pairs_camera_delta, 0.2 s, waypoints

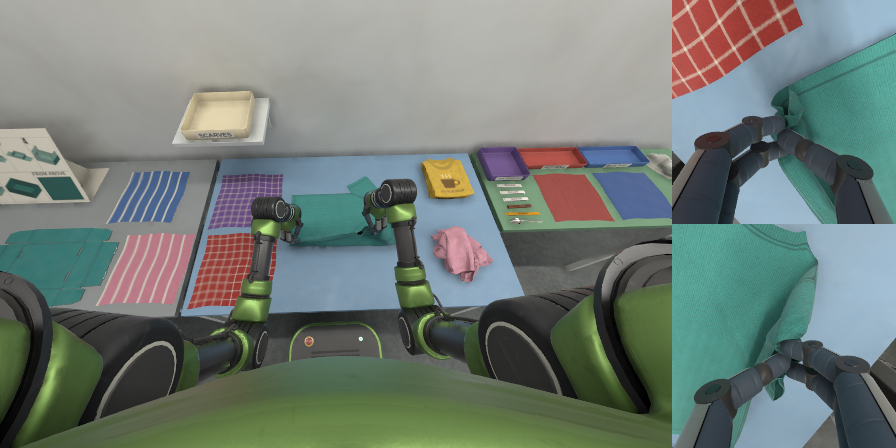R 128 12 839, 2 63 78, 56 64 -53, 0, tips 0 -3 140, 12 6 144, -12 7 144. L -154 52 877, -1 63 78, 50 -67 55, 0, tips 0 3 140, 12 -8 144, -12 -1 143. Base. Camera 1621, 0 -48 -88

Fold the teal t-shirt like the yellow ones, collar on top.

R: position x=+0 y=-16 z=+20 rotation rx=-2.1 ry=+0.0 rz=+0.0 thumb thumb_x=+0 thumb_y=+20 thumb_z=-13 index index_x=+0 index_y=-18 index_z=-10 middle middle_x=+0 middle_y=-19 middle_z=-10 | L: position x=-1 y=-8 z=+6 rotation rx=-2.6 ry=+0.4 rz=-0.2 thumb thumb_x=+0 thumb_y=-20 thumb_z=-13 index index_x=+0 index_y=+20 index_z=-11 middle middle_x=+0 middle_y=+13 middle_z=-8 | base forward=+0 left=+0 turn_left=+0.0
